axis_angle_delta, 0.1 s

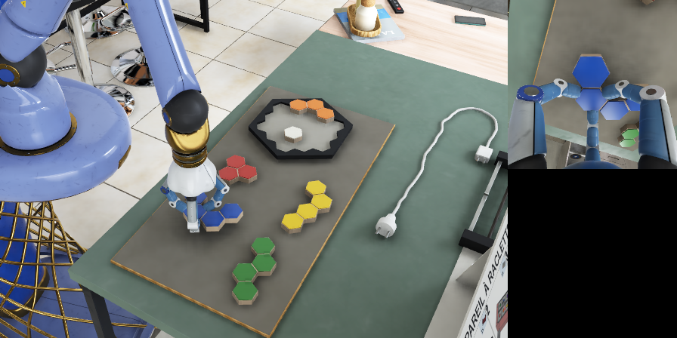R 428 -83 35, 1 0 -100, 97 -24 1, 33, tips 0 -26 132, 20 12 132, -20 12 132. Base. Camera 728 -795 864, -19 71 -68, 97 26 0

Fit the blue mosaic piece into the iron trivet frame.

position: 0.6 2.8 1.4; rotation: 0.00 0.00 -1.00 2.5; gripper: 1.8; thumb: 0.0 1.9 -1.2; index: -2.4 -1.4 -2.0; middle: 2.4 -1.4 -2.0
base: 0.0 0.0 0.0
